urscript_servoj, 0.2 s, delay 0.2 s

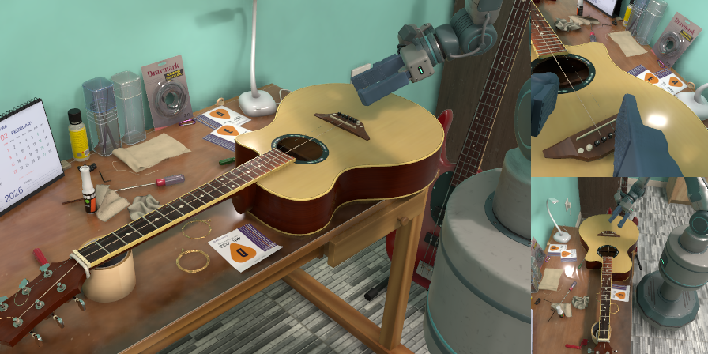R joints 39 37 124 82 63 21, 515 -108 184, 57 67 -48, 76 -65 1, 56. Torso joints 27. Camera -293 861 786, 62 -55 -56, -66 -76 1
servoj([0.6743, 0.6425, 2.1608, 1.4272, 1.0930, 0.3707])
rq_move(96)
set_torso([0.027])

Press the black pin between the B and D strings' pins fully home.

servoj([0.6840, 0.4395, 2.1602, 1.1970, 0.9806, 0.6497])
rq_move(84)
